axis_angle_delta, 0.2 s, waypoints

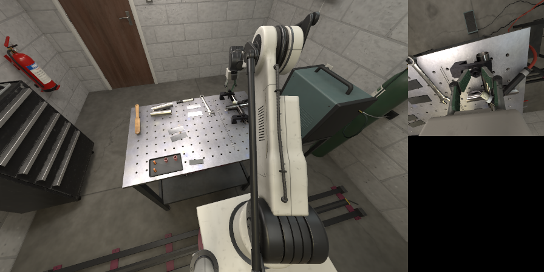R 853 -202 74, 0 0 -100, -7 -100 0, 29. Camera 52 183 671, 58 -14 -80, -23 -97 0

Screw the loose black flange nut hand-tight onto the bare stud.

position: -0.1 0.0 0.1; rotation: 0.13 -0.09 0.99 0.2; gripper: 3.1
